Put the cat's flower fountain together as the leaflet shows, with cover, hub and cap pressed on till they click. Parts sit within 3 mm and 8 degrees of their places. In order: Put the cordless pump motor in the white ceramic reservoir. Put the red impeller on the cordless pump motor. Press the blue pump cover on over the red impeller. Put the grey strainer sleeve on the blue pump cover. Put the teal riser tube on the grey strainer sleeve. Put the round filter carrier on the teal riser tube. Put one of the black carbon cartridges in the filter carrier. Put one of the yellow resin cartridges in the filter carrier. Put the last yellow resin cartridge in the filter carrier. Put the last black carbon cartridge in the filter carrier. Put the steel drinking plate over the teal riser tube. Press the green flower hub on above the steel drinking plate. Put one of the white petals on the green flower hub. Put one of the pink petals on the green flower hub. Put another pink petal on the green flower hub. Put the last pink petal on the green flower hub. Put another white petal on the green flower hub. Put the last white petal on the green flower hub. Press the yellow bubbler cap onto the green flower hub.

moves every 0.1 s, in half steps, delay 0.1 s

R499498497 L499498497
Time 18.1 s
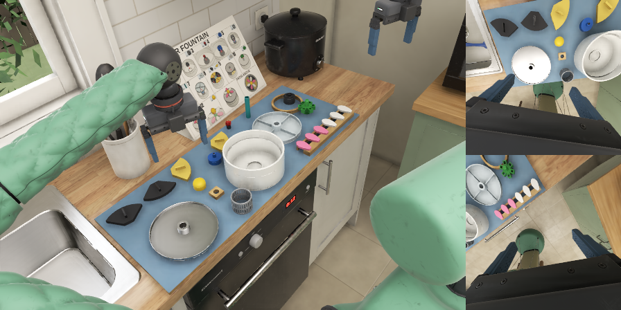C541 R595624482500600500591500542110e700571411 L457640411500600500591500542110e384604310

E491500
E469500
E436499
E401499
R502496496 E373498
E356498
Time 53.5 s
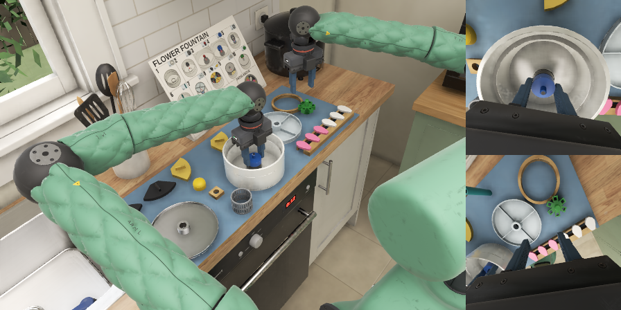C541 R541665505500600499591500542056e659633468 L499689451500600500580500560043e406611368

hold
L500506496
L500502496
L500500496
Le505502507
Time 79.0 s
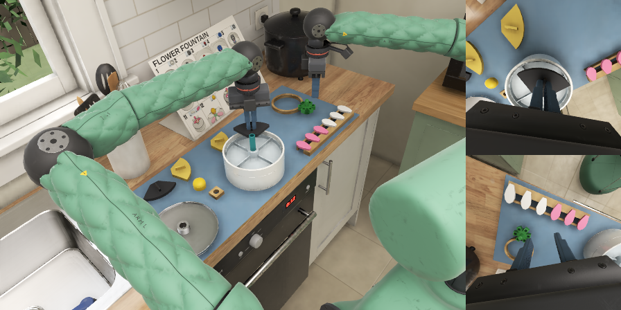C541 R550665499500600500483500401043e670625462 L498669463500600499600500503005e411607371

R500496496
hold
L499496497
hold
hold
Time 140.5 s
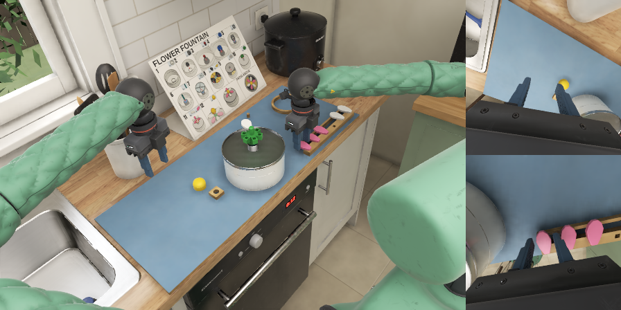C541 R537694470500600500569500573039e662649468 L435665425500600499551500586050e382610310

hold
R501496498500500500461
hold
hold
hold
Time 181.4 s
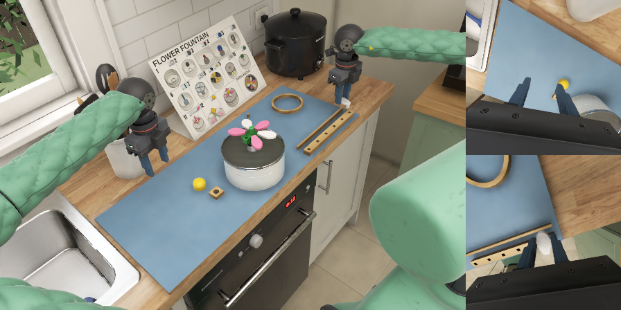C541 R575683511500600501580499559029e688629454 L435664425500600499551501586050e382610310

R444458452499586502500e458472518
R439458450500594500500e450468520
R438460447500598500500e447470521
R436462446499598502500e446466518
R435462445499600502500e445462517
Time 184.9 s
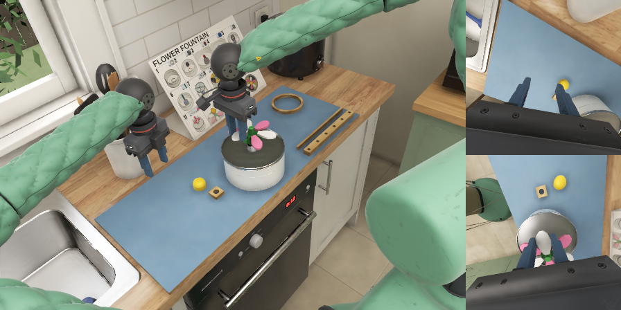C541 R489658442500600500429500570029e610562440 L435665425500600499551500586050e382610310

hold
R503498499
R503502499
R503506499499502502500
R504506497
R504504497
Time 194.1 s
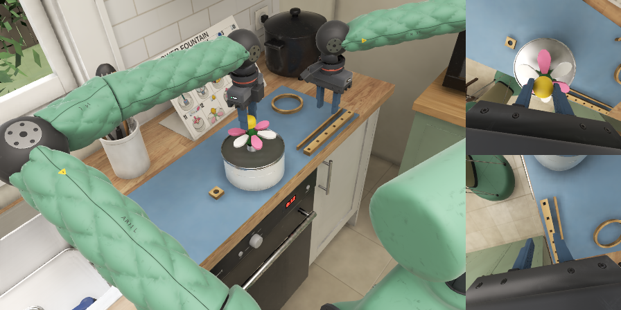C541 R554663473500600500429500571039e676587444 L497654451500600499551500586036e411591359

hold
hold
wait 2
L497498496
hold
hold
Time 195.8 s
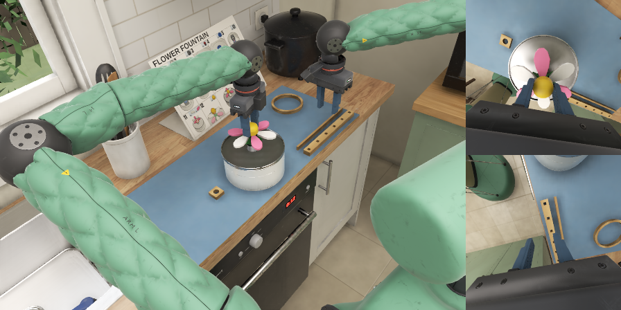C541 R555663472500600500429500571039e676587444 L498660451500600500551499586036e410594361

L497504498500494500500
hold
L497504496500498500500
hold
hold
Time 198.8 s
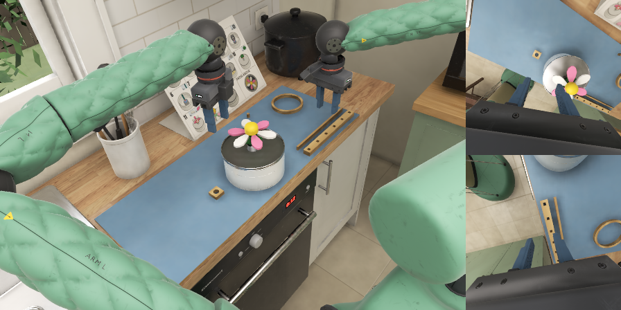C541 R554663472500600500429500571039e676587444 L476639431500600500549499587050e397590332

L478500478
hold
hold
hold
hold
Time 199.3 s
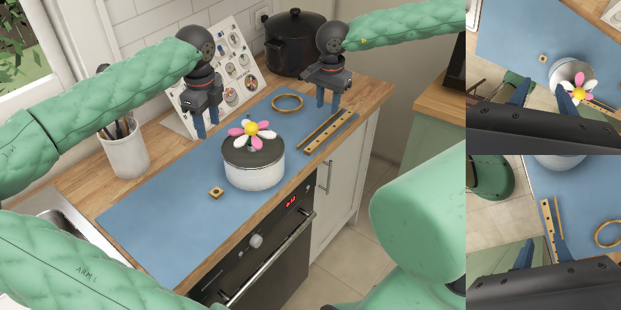C541 R554663473500600500429500571039e676587444 L473640429500600500549500587050e395591329

hold
hold
hold
hold
hold
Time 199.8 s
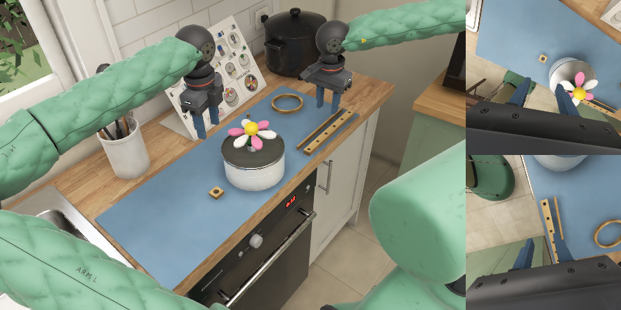C541 R554663473500600500429500571039e676587444 L473640428500600500549500587050e395591329

hold
hold
hold
hold
hold
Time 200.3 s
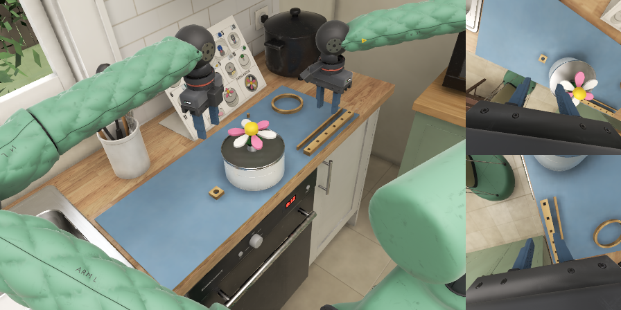C541 R554663473500600500429500571039e676587444 L473640428500600500549500587050e395591329

done
